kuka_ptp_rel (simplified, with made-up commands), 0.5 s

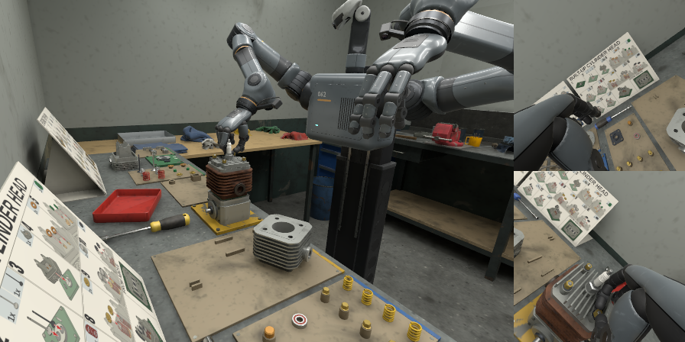R joints 126 64 -126 136 58 -52 106, 513 -76 178, 1 -2 -100, 100 3 1, 0, tips 16 35 107, 25 56 109, 6 44 64, -13 42 57. L joints 24 103 -4 118 90 -70 36, 540 370 326, 0 0 -100, -100 0 0, 96, tips 17 13 122, 29 -106 123, 6 -107 125, -18 -107 121. Torso joints 670. Base. Camera 976 585 379, -62 -73 -29, -77 64 4

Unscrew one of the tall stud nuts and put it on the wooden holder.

R: PTP_REL {A1 -0.30, A2 -4.40, A3 2.70, A4 -1.29, A5 6.02, A6 -8.61, A7 11.39}
R: SET_thumb({thumb_x -2.1, thumb_y -8.8, thumb_z 3.2})
R: SET_index({index_x 0.9, index_y 9.2, index_z 4.8})
R: SET_middle({middle_x 0.0, middle_y -0.8, middle_z 0.0})
R: SET_ring({ring_x -0.2, ring_y -0.5, ring_z -0.8})
L: PTP_REL {A1 0.93, A2 -0.54, A3 -0.81, A4 -0.10, A5 -0.39, A6 -0.39, A7 -0.01}
